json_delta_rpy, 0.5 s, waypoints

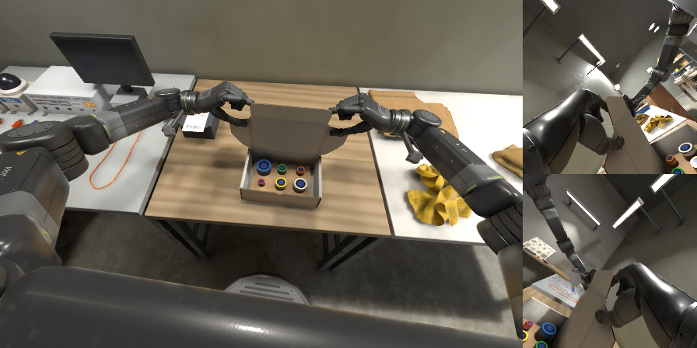R 511 -110 1033, 4 88 -48, -4 48 88, 35, tips 18 12 125, 15 81 125, 6 44 75, -10 40 66, -22 39 60. L 509 109 1033, 3 -88 -48, 4 48 -88, 36, tips 18 -12 124, 14 -83 125, 6 -43 74, -10 -40 66, -22 -40 60. Base. Head 8 57. Camera 63 10 1448, 54 8 -84, 14 -99 0

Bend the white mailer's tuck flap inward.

{"right": {"position": {"x": -8.2, "y": 7.0, "z": -4.9}, "rotation": {"roll": -16.0, "pitch": -12.5, "yaw": 11.5}, "grip": 0.35, "thumb": {"thumb_x": -7.1, "thumb_y": 1.2, "thumb_z": -1.1}, "index": {"index_x": 0.7, "index_y": 0.4, "index_z": 0.1}, "middle": {"middle_x": 0.0, "middle_y": 0.0, "middle_z": 0.2}, "ring": {"ring_x": 0.0, "ring_y": 0.1, "ring_z": 0.2}, "little": {"little_x": 0.2, "little_y": 0.0, "little_z": 0.0}}, "left": {"position": {"x": -7.9, "y": -6.6, "z": -5.4}, "rotation": {"roll": 15.8, "pitch": -12.2, "yaw": -11.2}, "grip": 0.30, "thumb": {"thumb_x": -2.6, "thumb_y": -7.8, "thumb_z": -0.3}, "index": {"index_x": 1.9, "index_y": 7.9, "index_z": 0.4}, "middle": {"middle_x": -0.3, "middle_y": 0.0, "middle_z": -0.6}, "ring": {"ring_x": 0.0, "ring_y": -0.2, "ring_z": -0.3}, "little": {"little_x": 0.7, "little_y": 0.3, "little_z": -0.1}}, "head": {"pan": 0.2, "tilt": -0.1}}
